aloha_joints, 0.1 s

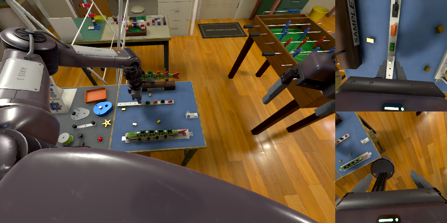R joints -17 139 44 121 -75 47 154, 386 -218 1229, 0 0 -100, 0 -100 0, 110. L joints 90 45 -122 80 -59 4 -122, 513 319 858, -1 2 -100, -93 -37 0, 23. Torso joints 803. Base. Head 18 59. Camera 120 21 1498, 49 16 -86, 30 -95 0
[1.566, 0.789, -2.131, 1.401, -1.029, 0.071, -2.130, 0.21, -0.291, 2.418, 0.768, 2.115, -1.315, 0.825, 2.688, 1.00, 0.803, 0.000, 0.000, 0.000, 0.307, 1.028]

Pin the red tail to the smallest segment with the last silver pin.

[1.556, 0.779, -2.131, 1.387, -1.022, 0.073, -2.132, 0.21, -0.292, 2.418, 0.768, 2.114, -1.315, 0.824, 2.687, 1.00, 0.803, 0.000, 0.000, 0.000, 0.307, 1.028]
